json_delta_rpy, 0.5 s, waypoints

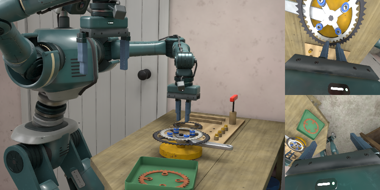R 436 -400 1206, -1 1 -100, -39 -92 0, 110. L 458 119 962, 1 0 -100, -100 0 -1, 22. Base. Camera 945 -1261 1339, -42 89 -20, 90 43 1

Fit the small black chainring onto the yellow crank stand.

{"right": {"position": {"x": -0.1, "y": -0.1, "z": 0.1}}, "left": {"position": {"x": -90.4, "y": 175.7, "z": -10.8}, "rotation": {"roll": 0.1, "pitch": 0.3, "yaw": 0.0}}}
